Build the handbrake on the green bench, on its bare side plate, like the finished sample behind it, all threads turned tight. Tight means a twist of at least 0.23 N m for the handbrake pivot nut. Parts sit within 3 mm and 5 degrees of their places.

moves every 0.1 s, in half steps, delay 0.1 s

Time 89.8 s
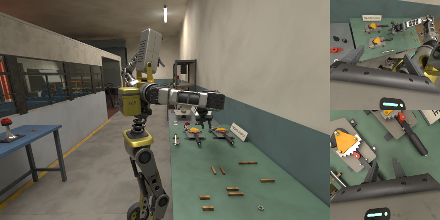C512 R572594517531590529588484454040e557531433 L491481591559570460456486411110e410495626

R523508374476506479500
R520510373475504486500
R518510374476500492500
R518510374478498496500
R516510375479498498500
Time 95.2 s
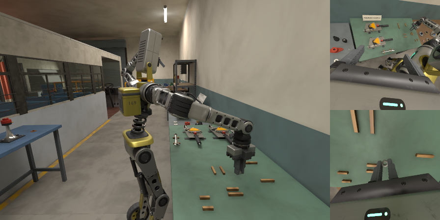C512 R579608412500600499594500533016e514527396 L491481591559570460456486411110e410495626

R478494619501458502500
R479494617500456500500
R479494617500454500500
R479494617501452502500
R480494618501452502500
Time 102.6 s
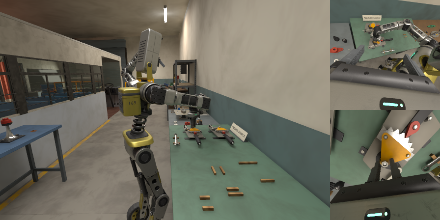C512 R555609567500600500444500417027e557543496 L491481591559570460456486411110e410495626

R500500500500384500500
R500502500500386500500
R500500500500386500500
R502500499500386500500
R500500500500386500500
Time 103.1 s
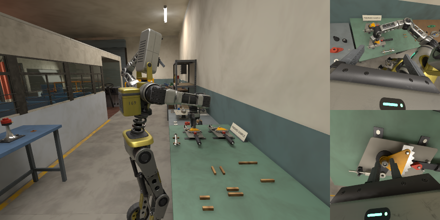C512 R555608567500600500548500412027e558541496 L491481591559570460456486411110e410495626

R500500500500386500500
R500500500500384500500
R500500500500384500500
R500500500501386502500
R500500500501386502500
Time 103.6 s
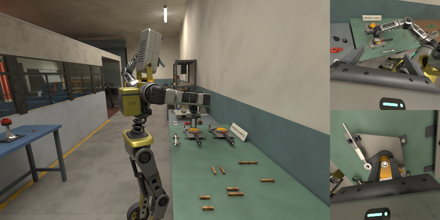C512 R555609567500600500600500502027e558539496 L491481591559570460456486411110e410495626

R500500500500386500500
R500500500500384500500
R500500500500384500500
R500500500500386500500
R500500500500386500500
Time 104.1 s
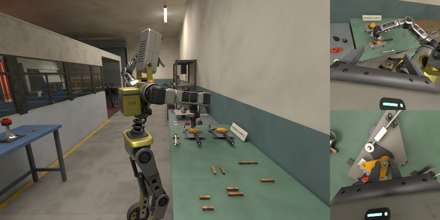C512 R555608567500600500544500590027e558538496 L491481591559570460456486411110e410495626

R501500502500386500500
R500500500500386500500
R500500500500384500500
R500500500500384500500
R500500500500412500500
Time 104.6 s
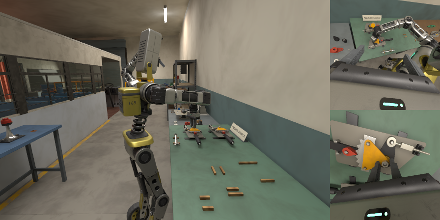C512 R555608567500600500441500581027e558537497 L491481591559570460456486411110e410495626

R500500500500458500500
hold
hold
R500500500500500500473
hold
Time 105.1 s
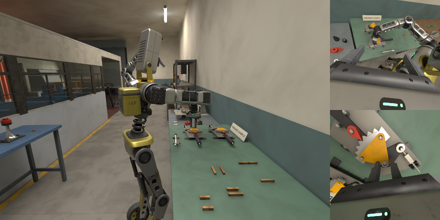C512 R555608567500600500414500551027e558536497 L491481591559570460456486411110e410495626

hold
hold
R500500500500508500500
R500500500500546500500
R500500500500586500500
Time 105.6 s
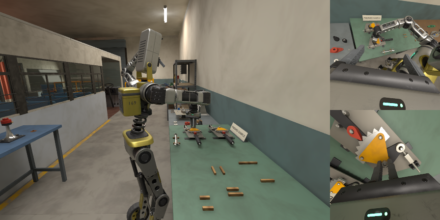C512 R555608567500600500415500553016e558537497 L491481591559570460456486411110e410495626

R500500500500602500500
R500500500500604500500
R500500500500606500500
R500500500500606500500
R500500500500606500500
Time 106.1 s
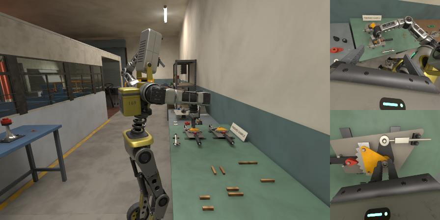C512 R555608567500600500490500600016e558538496 L491481591559570460456486411110e410495626

R500500500500606500500
R500500500500606500500
R500500500500606500500
R500500500500606500500
R500500500500606500500e500496504
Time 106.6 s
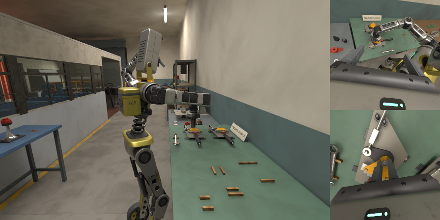C512 R555609567500600500579500562016e558539496 L491481591559570460456486411110e410495626

R500500500500606500500
R500500500500606500500
R500500500500606500500
R500500500500606500500
R500500500500606500500
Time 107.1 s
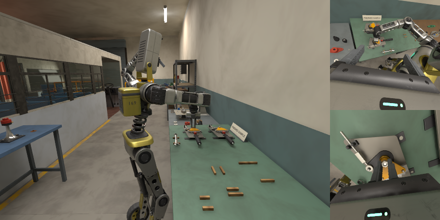C512 R555609567500600500594500466016e558539496 L491481591559570460456486411110e410495626

R500500500500606500500
R500500500500606500500
R500500500500606500500
R500500500500606500500
R500500500500606500500
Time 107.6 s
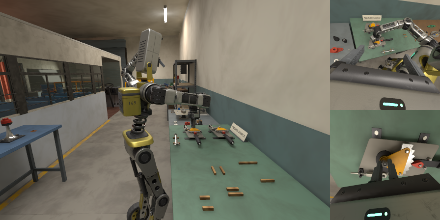C512 R555609567500600500522500402016e558541496 L491481591559570460456486411110e410495626

R500500500500606500500
R502500499500606500500
R502500499500608500500
R500500500500600500500
R500500500500562500500
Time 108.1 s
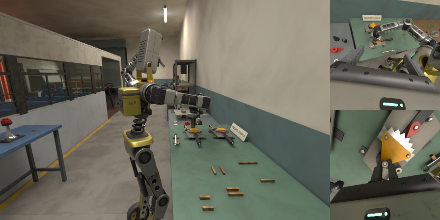C512 R555609567500600500429500430016e557543495 L491481591559570460456486411110e410495626

hold
hold
hold
R500500500500500500511
hold
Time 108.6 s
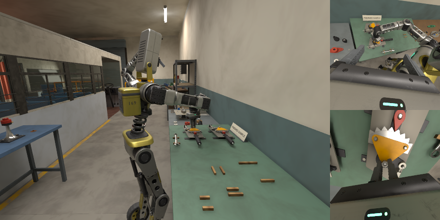C512 R555609567500600500412500452016e557544495 L491481591559570460456486411110e410495626

hold
R500500500
R500500500500474500500
R500500500500428500500
R500500500500396500500
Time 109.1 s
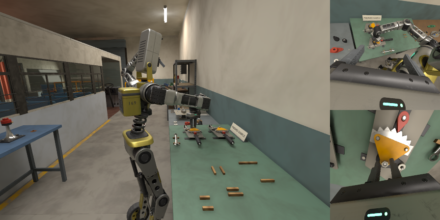C512 R555609567500600500421500439027e557544495 L491481591559570460456486411110e410495626

R500500500500386500500
R500500500500384500500
R500500500500386500500
R500500500500386500500
R500500500500384500500
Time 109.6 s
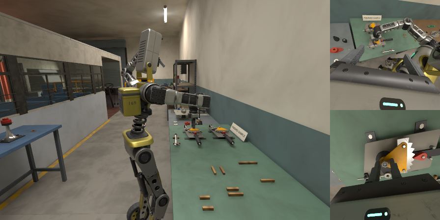C512 R555609567500600500516500401027e558542496 L491481591559570460456486411110e410495626

R500500500500384500500
R500500500500386500500
R500500500500386500500
R500500500500386500500
R500500500500386500500
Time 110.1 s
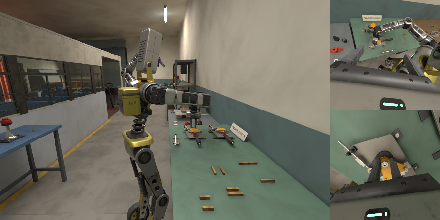C512 R555609567500600500595500469027e558540496 L491481591559570460456486411110e410495626

R500500500498384501500
R500500500498384501500
R500500500501386502500
R500500500501386502500
R500500500500386500500
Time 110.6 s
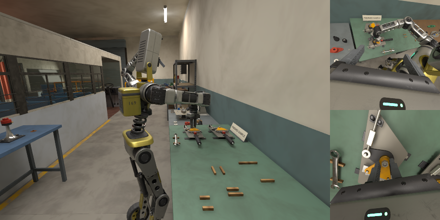C512 R555609567500600500572500570027e558538497 L491481591559570460456486411110e410495626

R500500500500386500500
R500500500500384500500
R500500500500384500500
R500500500500386500500
R500500500500386500500
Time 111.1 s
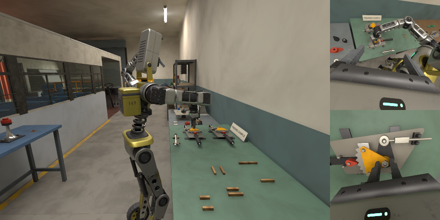C512 R555609567500600500471500596027e558537497 L491481591559570460456486411110e410495626

R500500500500386500500
R500500500500412500500
R500500500500458500500
hold
hold
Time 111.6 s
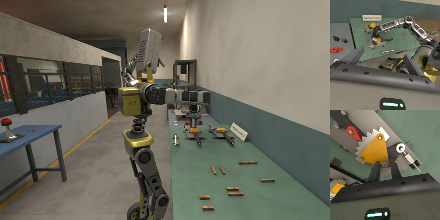C512 R555609567500600500415500552027e558537497 L491481591559570460456486411110e410495626

R500500500500500500473
hold
hold
hold
R500500500500508500500
